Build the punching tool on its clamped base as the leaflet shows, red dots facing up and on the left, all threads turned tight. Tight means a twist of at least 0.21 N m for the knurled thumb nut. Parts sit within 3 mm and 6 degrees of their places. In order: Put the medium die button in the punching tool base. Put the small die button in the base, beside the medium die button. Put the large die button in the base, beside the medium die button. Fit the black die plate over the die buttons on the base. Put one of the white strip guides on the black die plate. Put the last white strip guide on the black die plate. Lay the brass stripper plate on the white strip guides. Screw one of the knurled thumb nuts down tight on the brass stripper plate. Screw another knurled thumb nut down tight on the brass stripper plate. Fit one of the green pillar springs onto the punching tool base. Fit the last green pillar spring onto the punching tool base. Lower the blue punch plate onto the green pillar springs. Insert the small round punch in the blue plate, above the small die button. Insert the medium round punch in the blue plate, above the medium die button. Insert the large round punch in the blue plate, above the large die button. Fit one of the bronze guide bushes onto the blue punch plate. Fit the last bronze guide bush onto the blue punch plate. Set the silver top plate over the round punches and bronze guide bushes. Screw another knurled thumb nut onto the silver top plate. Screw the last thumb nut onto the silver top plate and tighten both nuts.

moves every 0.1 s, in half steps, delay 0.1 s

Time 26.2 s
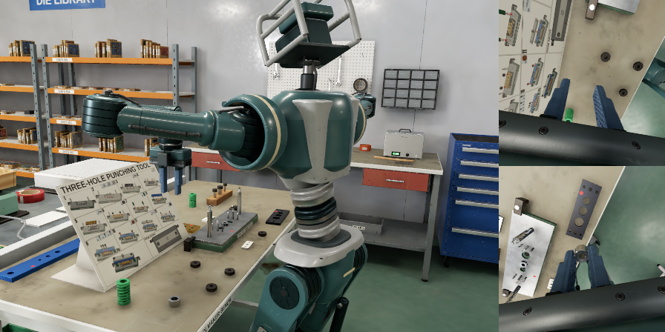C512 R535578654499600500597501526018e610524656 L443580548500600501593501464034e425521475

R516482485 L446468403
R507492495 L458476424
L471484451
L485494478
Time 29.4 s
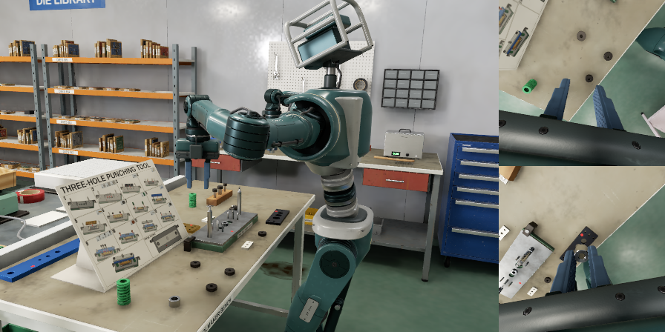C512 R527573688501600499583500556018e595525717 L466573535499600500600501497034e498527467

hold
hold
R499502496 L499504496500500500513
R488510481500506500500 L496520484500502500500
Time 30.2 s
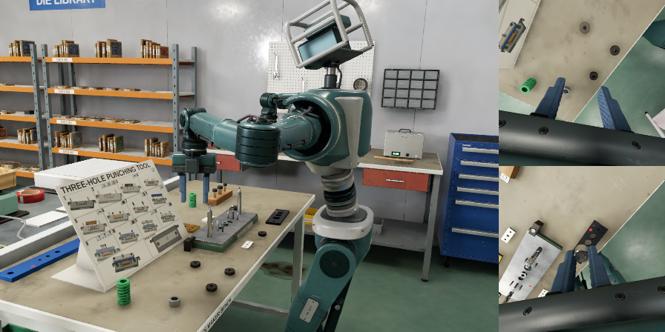C512 R521578679501600500589499546018e587521718 L464583527499600500600501495047e504530464

R440548403499534503500e365462483 L479604416500506500500
R439548401499534503500e361474472 L480604413500506500500
R439550401499534503500e360488457 L480604413500506500500
R438550399498536501500e362500446 L479606418501506502500
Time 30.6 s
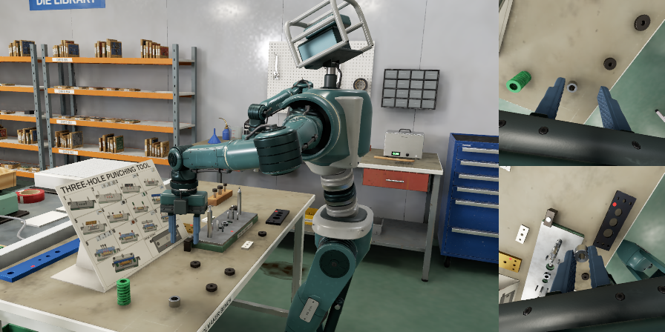C512 R509588659501600500597499524018e559513715 L459605509500600500600500491047e514533460

R439548401498536501500e370512434 L480600424501506502500
R439548401499534503500e383518429 L486582446
R439550401499534503500e393526421 L491562465500502500500
R437552402501536502500 L496534484
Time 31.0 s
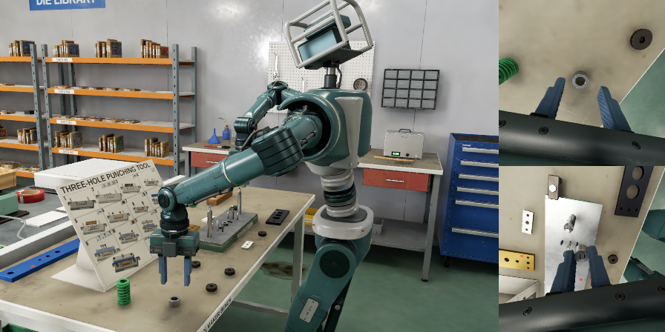C512 R497599638501600500600499499018e532515702 L456625495500600501599500487047e513533461

R438552404501536502500
R440558405499534503500
R445564412499530503500
R457570431499524503500
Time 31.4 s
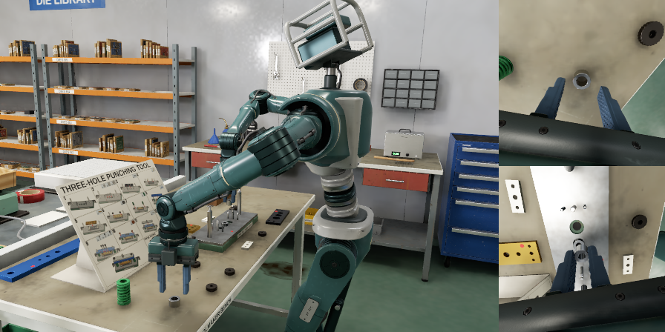C512 R485611618501600500596499474018e513523683 L456627494499600501599501487047e512534461

R470568454501516502500
R481556479501508502500
R492542495
R497522503
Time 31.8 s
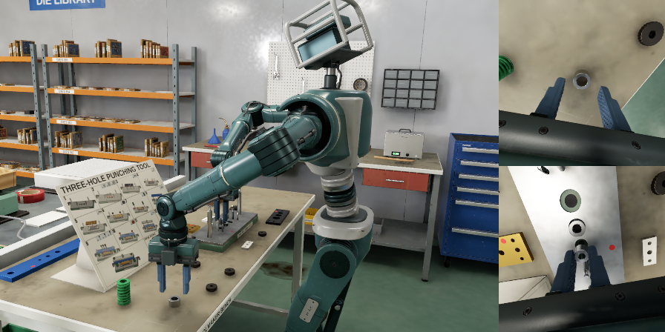C512 R479624609501600501593499464018e506534670 L455627494499600501599501487047e512534461

hold
hold
hold
R500498500497502499500 L500516500
R502500499 L500532500
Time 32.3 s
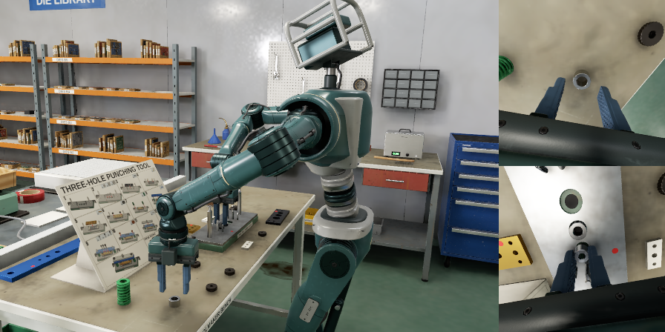C512 R479626610500600501593500464018e506536670 L456627494499600501599501487047e512534461

R502504499497500499500 L500534500
R503506501 L500526500
R501506502 L500514500
R500508500
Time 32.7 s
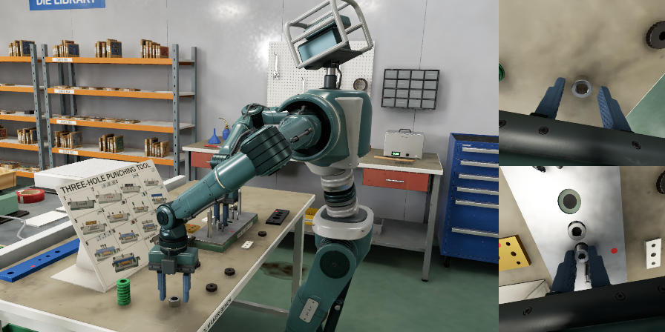C512 R479626609501600499593498464018e506537671 L456633494500600501599500487047e508534463

R500512500
R500514500
hold
hold
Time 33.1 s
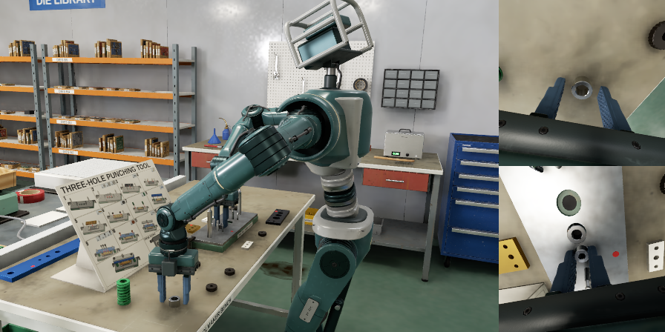C512 R479628610501600499593498464018e506538670 L455634494500600501599501487047e507534463

hold
R500500500500500500540 L500500500500502500460
R500500500500500500540 L500500500500502500460
R500500500500500500540 L500500500500500500460
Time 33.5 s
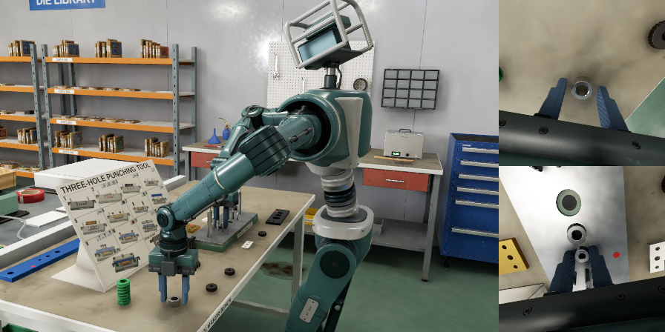C512 R479629610501600499593498464026e506538670 L455634494499600501599501486038e507534463

R500500500500500500540 L500500500500500500467
R500500500500500500538
hold
hold
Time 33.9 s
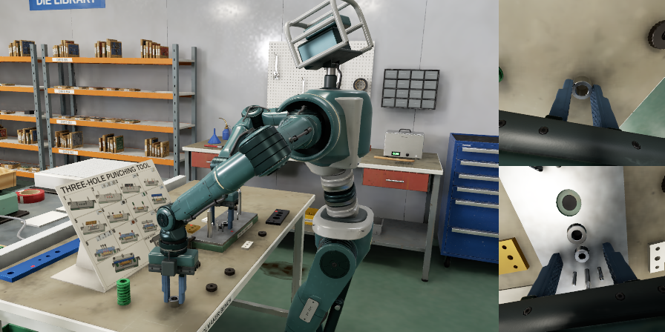C512 R479629610501600499593499464062e506538670 L455634494499600501599501486026e507534463

hold
hold
hold
R500486500e497482499 L501492502
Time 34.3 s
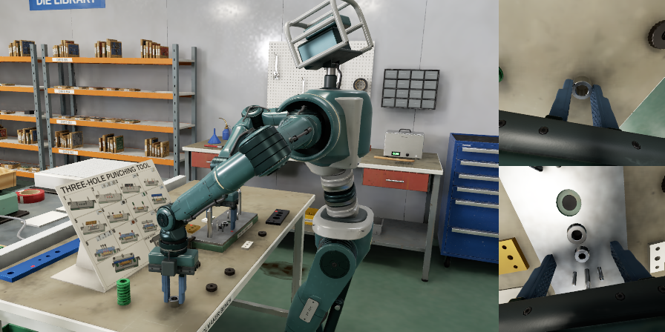C512 R479629610501600499593498464078e506538670 L455634494499600501599501486026e507534463

R500460500e500468504 L501480504e511496496
R503438501500504500500 L511464517
R507428506500512500500 L525452542500502500500
R518434519500530500500 L542452570500504500500
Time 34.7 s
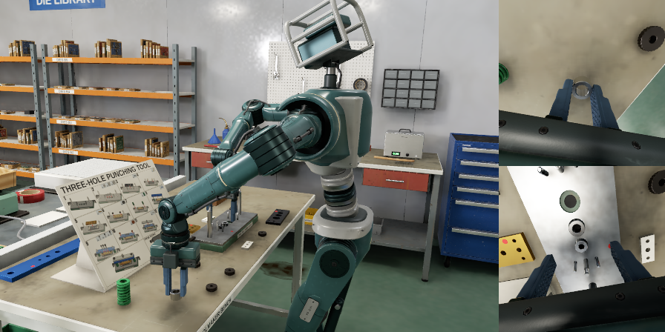C512 R480620610501600499592499462078e506533671 L457629496499600501599501486026e510533462

R531446531500552500500 L553456593500504500500
R543464539500568500500 L559468610500506500500
R547480544500578500500 L558478619500506500500
R548492548500582500500 L553486621500506500500
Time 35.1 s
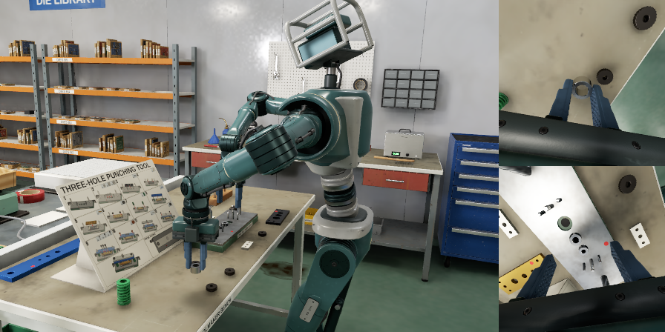C512 R487609616500600499571499429078e511525680 L468621517499600500598501482026e510533462

R551500549500584500500e535488547 L549490623502506499500
R551506549500582500500e536492544 L545490624502506499500
R551510549501584497500e536500544 L542490627502506499500e380506591
R550512547501584497500e539506545 L536490628500506500500e380506612
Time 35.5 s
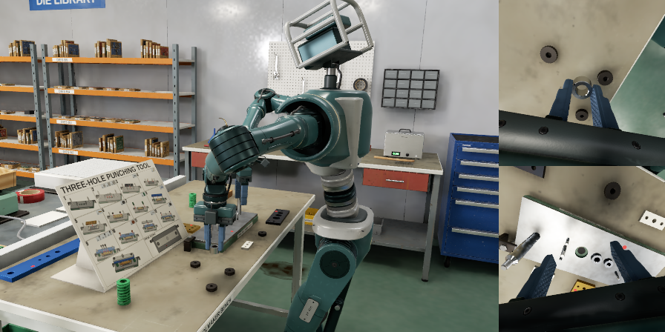C512 R497610627499600499518499402078e518523690 L478618543499600500597501478026e492535471

R550516547500584500500e543510546 L530490630500506500500
R551516549500582500500e547512544 L526492631501506497500
R553516548499584498500 L521490633502508499500
R551518549499584498500 L516490633500508500500
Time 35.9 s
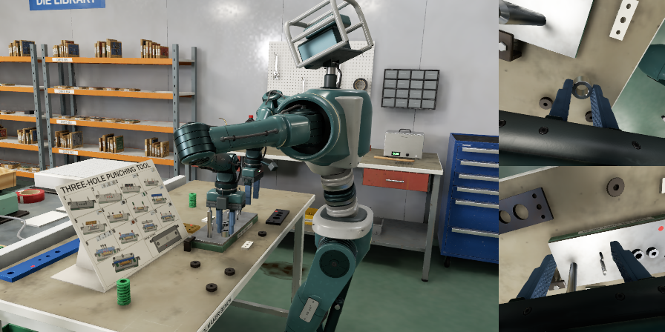C512 R508612637499600499459499409078e527524700 L484616570500600500596500473026e469537497

R553520548500584500500 L511490635500506500500
R550518547502584499500e565520542 L504490635502506499500
R552518547501582497500 L502494634503506501500
R549520545499582498500e588540539 L497502627503508501500e503506625
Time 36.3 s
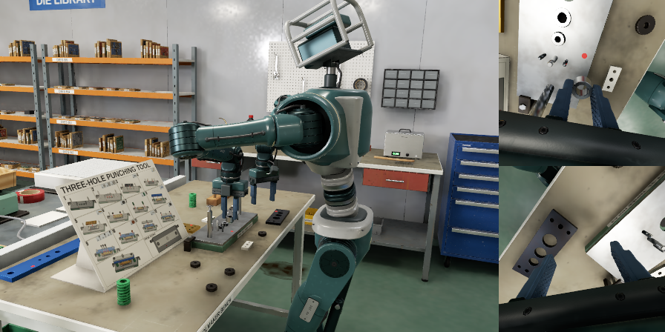C512 R518616647500600500414500449078e541529710 L486615598500600500595500469026e460540527

R552524547500584500500e603550536 L493510627502508499500e511506618
R550528547500580500500e602546527 L489522607e520518597
R547532544500574500500 L492538574501504502500e519528566
R537540535500560500500 L492546541
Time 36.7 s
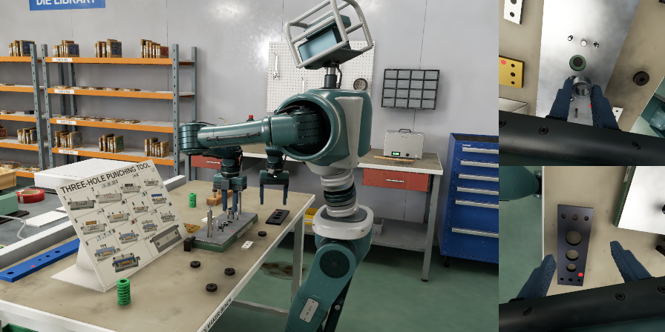C512 R529622656500600499400500506078e561538717 L485618623501600500594499465026e462542552

R526542522500540500500e545528500 L495544515
R513534512499522498500 L496530501
L499516498
R500504500
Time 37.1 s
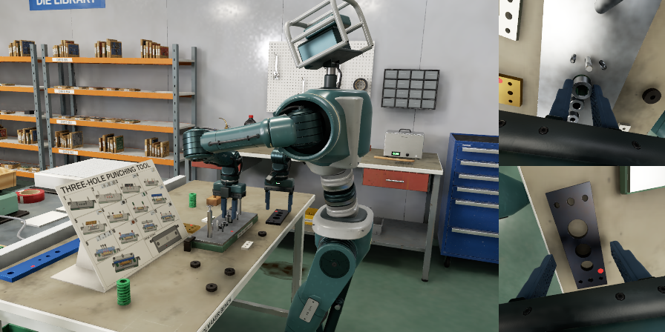C512 R534629661501600499405501532078e572543718 L485625626500600500593500464026e464547557

hold
hold
R498516501501498502500 L499500498
R496532501
R498536501501498502500 L499502498
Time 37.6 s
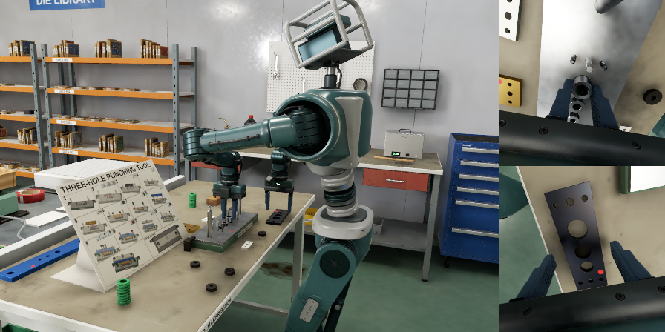C512 R533630661500600499405500531078e571544718 L485626626500600500593501464026e464548557

R500528500 L499504498
L500506500
R500504500 L500508500
L500512500
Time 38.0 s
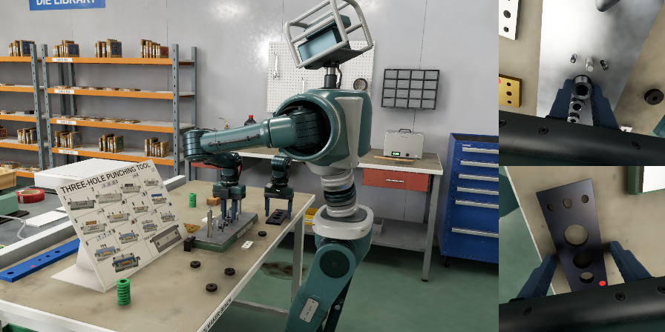C512 R533636661499600499405500530078e570547717 L484626626500600500593501464026e464548557

L500514500
hold
hold
R500500500500500500460 L502502499500500500511
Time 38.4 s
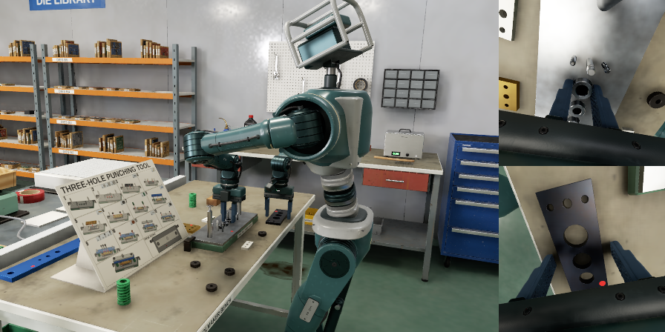C512 R533636661499600499405500530078e570547717 L484628626500600500593501464026e465549557

R500500500500500500460
R500500500500500500460
R500500500500500500460
R498500501500500500460
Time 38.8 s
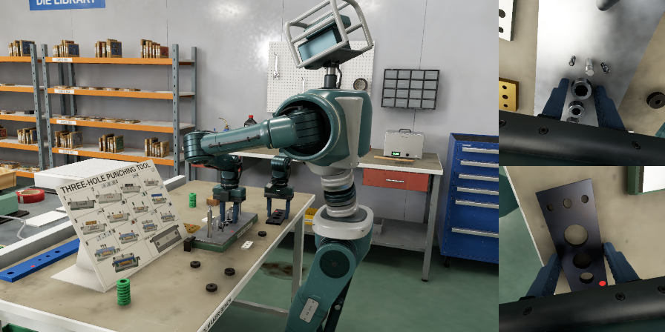C512 R533636661499600499405500530058e570547717 L485629626500600500593501464037e465549557

R500500500500500500490
R500498500500500500490 L498496501
R498486501500500500490 L497474499
R498468501 L497448493
R489440504 L494426466
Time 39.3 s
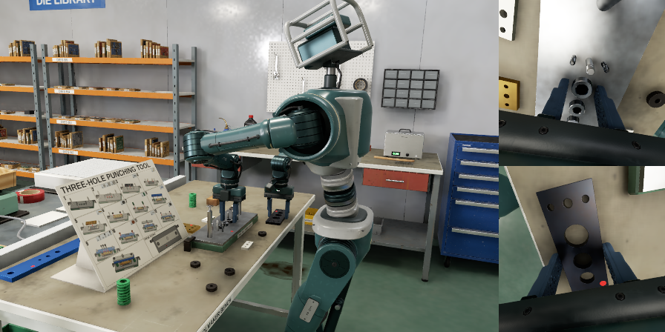C512 R533636661500600499405500530058e570546717 L484627626500600500593500464037e464548557

R481414507 L487418437
R474398506500498500500 L480418409
R475400501500492500500 L478424393
R470412490500474500500 L477432383
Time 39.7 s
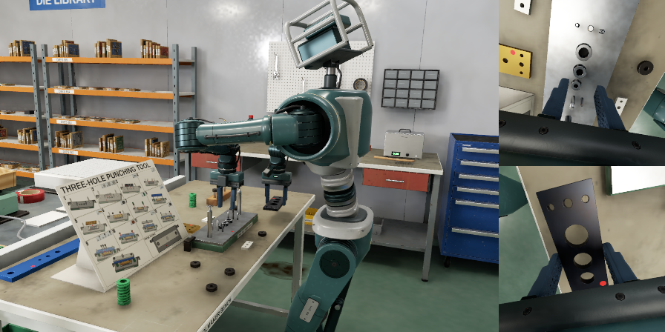C512 R530620662500600499404500530058e574540718 L482610614499600501593501464037e460538544

R465424477500452500500 L475438377499500498500
R462440461500432500500 L474442375
R461454455501422502500e425480488 L476444374
R466468451501420502500e421480483 L476444376
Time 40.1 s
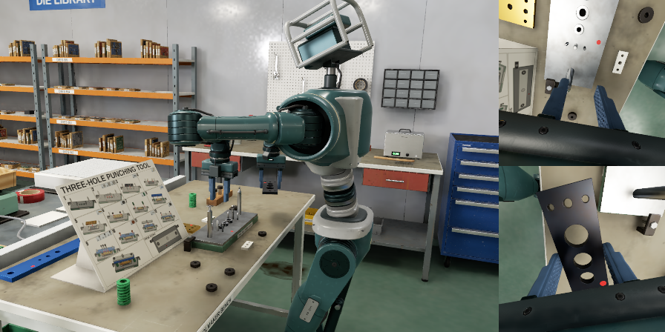C512 R524606659500600499400500505058e567535718 L477598592500600501593501464037e461530516

R469474452500416500500e424482480 L476444374
R467480453500414500500e426488475 L474444375
R461482455501414502500e430490473 L474444375
R460486457501414502500e433492470 L475446377
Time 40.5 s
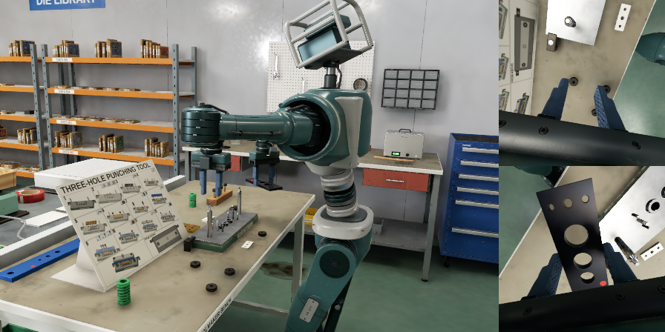C512 R516599648500600499419500441058e550532714 L472585563500600502593501464037e475525487

R458488458500414500500 L477450384
R454492458500414500500 L481460406
R452492458501416502500 L487472432
R450496459501416502500e444490459 L492484462
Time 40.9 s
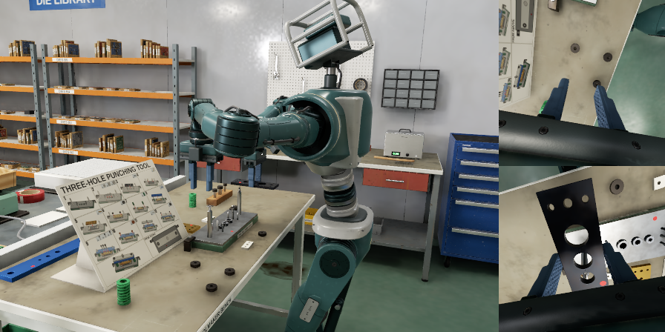C512 R508597639501600500470500405058e537531707 L467575540499600502593501464037e494527469

R450498459500416500500e449492462
R453500460500416500500e453494460
R453504460498416501500e456498459
R452510458498416501500 L500500500
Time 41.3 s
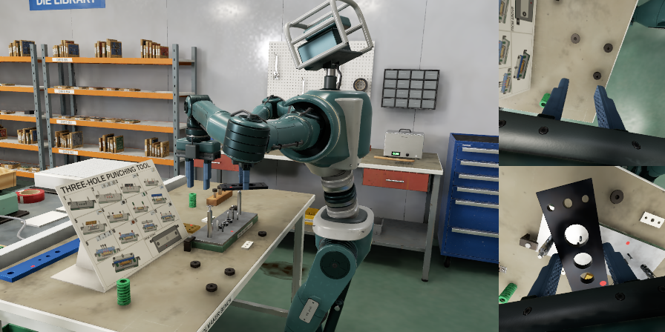C512 R497598630501600500531500405058e525530699 L466573535500600501593501464037e498529467

R452518458500416500500
R455528461501420502500
R459540466501426502500
R471556475500446500500
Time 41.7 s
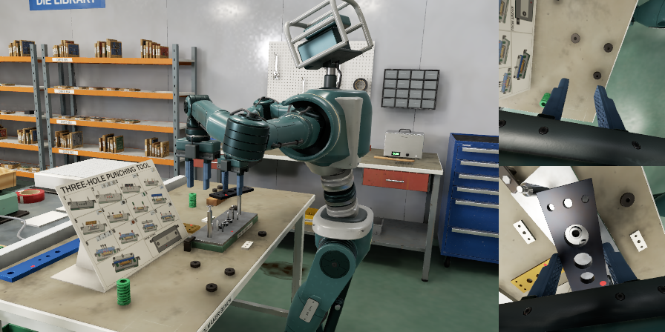C512 R487602622501600500580499439058e517532689 L466573535500600501593501464037e498528467

R482564486500466500500
R493554494
R499538498
R500518500
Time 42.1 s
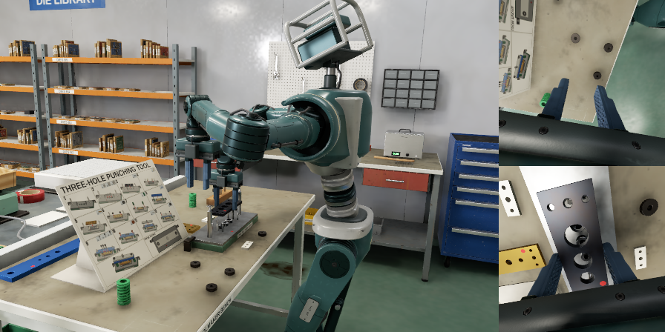C512 R483615618501600500593499464058e513539683 L466573535500600501593501464037e498528467

R500504500500500500500
R500496500
hold
hold
R503496501500498500500
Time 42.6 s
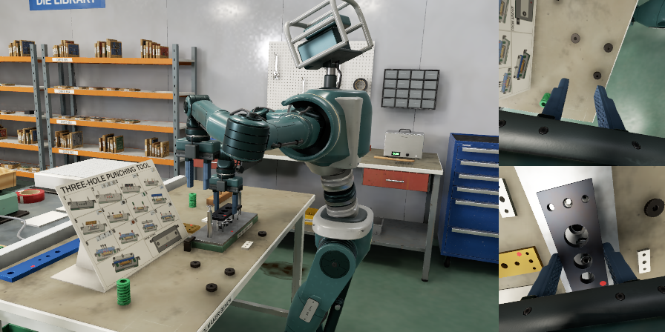C512 R483618618501600500593499464058e513541683 L466573535500600501593501464037e498528467

hold
R503500501
R500504500
R500508500
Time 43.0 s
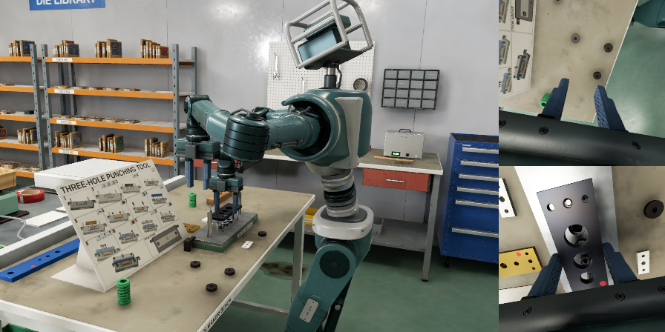C512 R483618618501600500594499465058e513541683 L466573535500600501593501464037e498528467

R500508500
hold
hold
hold
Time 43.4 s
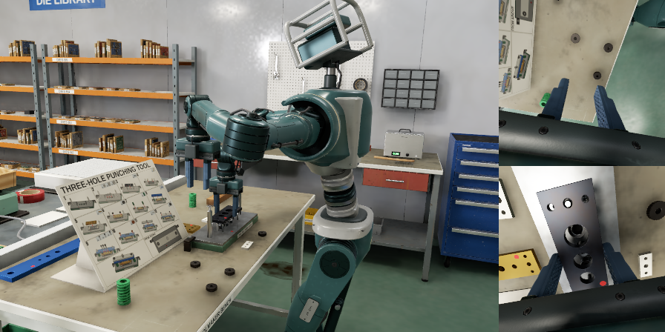C512 R483620618501600500594499465058e513542683 L466573535500600501593501464037e498528467

hold
R500516500
R500536500
R502542499
R502534499
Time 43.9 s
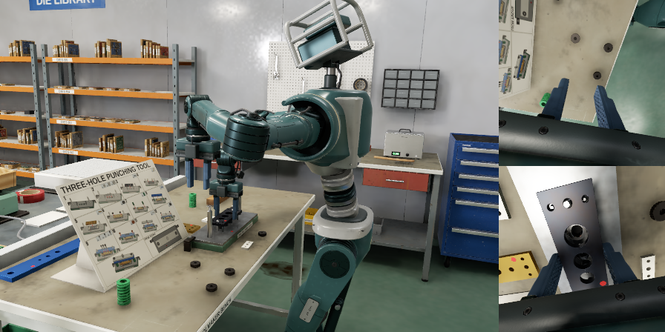C512 R483623618501600500594499465058e513544682 L466573535500600501593501464037e498528467

R500518500
hold
hold
R501502502500500500510 L505512513500510500540
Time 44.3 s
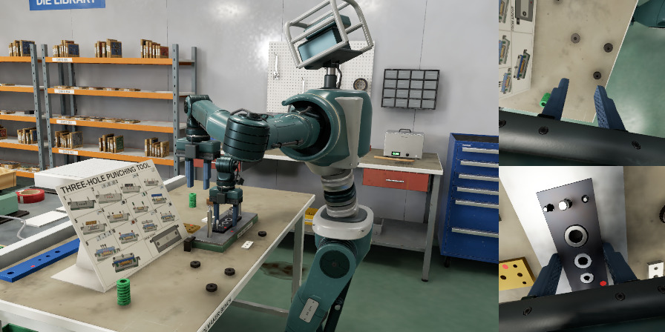C512 R483629618501600500594499465058e513547681 L466573535500600501593501464037e498528467

L513526527500522500500
L522544545500536500500
R502496499 L528554558500544500500
R502476499 L534564566500552500500
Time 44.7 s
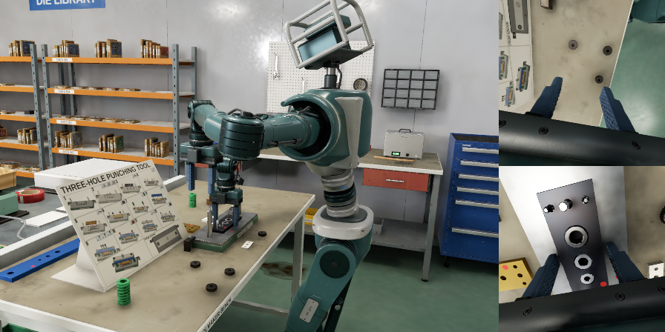C512 R483629618501600500594499465068e513547681 L469578541500600501587501450059e494528470

R502452506e501466513 L537566569500554500500e436500552
R512428521 L541566568502556499500e437502560
R526414541 L543564567502556499500
R542416565500500500500 L545566566500556500500
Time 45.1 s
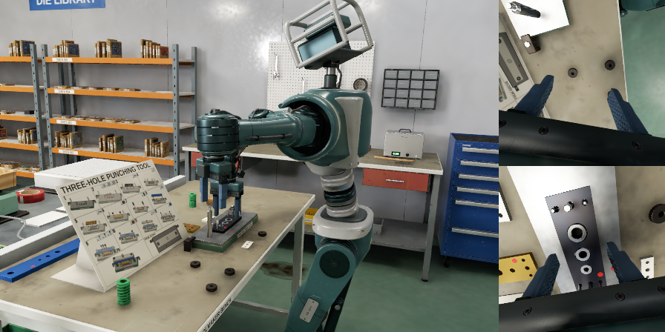C512 R484620620501600500594499465068e514541684 L476592555500600500562500421077e481528480

R550420581 L545568566500556500500
R558428591 L546566566502554499500
R560434595 L548564563502554499500
R562440596 L549564562500554500500
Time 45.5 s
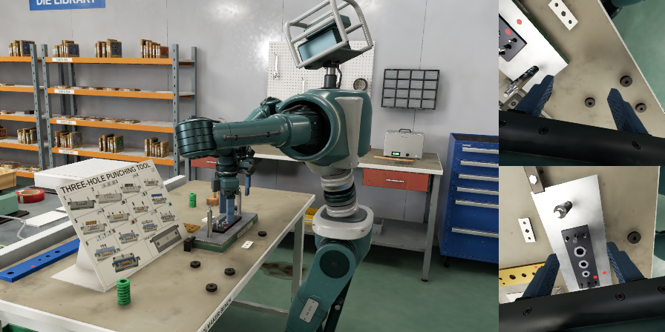C512 R494603636500600500594500465068e528530701 L485606569500600500525500403077e468534498

R563444598e621468565 L551564562500554500500e468540602
R564446600e630474555 L550564558502552499500e479540598
R564446600e636484542 L545562551503546501500
R564444602e645498532 L536558538502534499500
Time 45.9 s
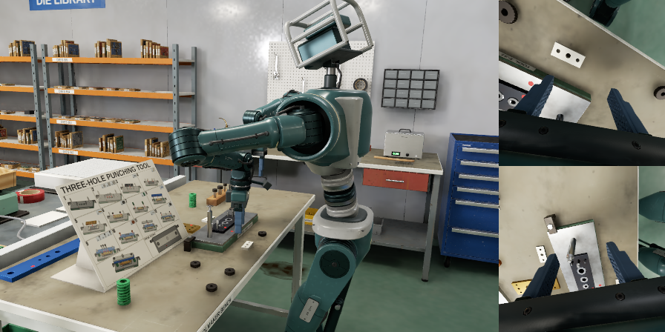C512 R507591656500600499594500465068e553524714 L496620582500600500486500401077e462543519

R564446600e641502517 L524546523500522500500
R562448596499498498500 L511526511
R558452591
R547460574
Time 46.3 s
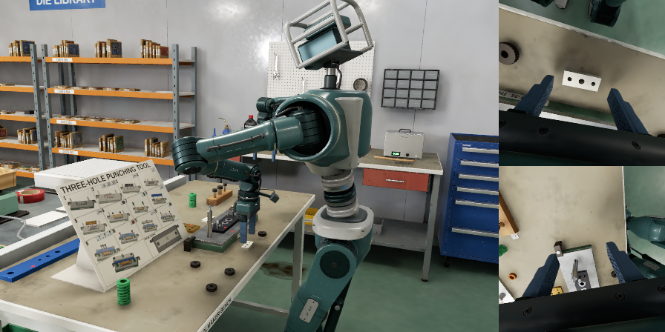C512 R520580676500600499594500465068e582524719 L502629588500600500468500405077e461550529

R533472554
R518486530 L499500498
hold
R501500502
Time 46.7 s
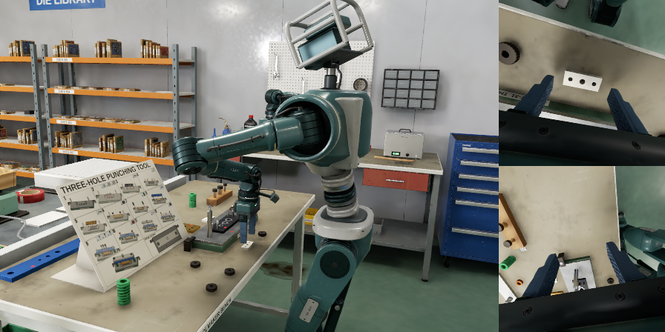C512 R527573688500600499594500466068e596528717 L501629588500600500469500405077e461550529

hold
L500502500
L498516501
L498530501
L500534500
